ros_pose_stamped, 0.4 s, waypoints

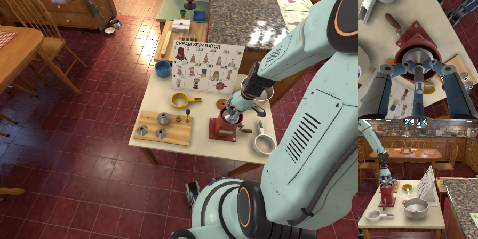R 347 -113 198, 1 4 -100, 0 100 4, 23, tips 0 -18 146, 16 10 146, -19 11 146. Base. Camera 36 200 795, 47 -7 -88, -15 -99 0
pose: {position: {x: 0.3467, y: -0.1127, z: 0.1976}, orientation: {x: 0.000, y: 1.000, z: 0.021, w: 0.007}}
gripper: {position: 0.0233}
thumb: {thumb_x: 0.0000, thumb_y: -0.0179, thumb_z: 0.1462}
index: {index_x: 0.0161, index_y: 0.0099, index_z: 0.1463}
middle: {middle_x: -0.0192, middle_y: 0.0112, middle_z: 0.1463}
base: {forward: 0.0000, left: 0.0000, turn_left: 0.000}

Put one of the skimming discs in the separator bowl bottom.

pose: {position: {x: 0.3472, y: -0.1100, z: 0.2408}, orientation: {x: -0.017, y: 1.000, z: 0.021, w: 0.007}}
gripper: {position: 0.0509}
thumb: {thumb_x: 0.0000, thumb_y: -0.0333, thumb_z: 0.1461}
index: {index_x: 0.0291, index_y: 0.0165, index_z: 0.1462}
middle: {middle_x: -0.0294, middle_y: 0.0170, middle_z: 0.1463}
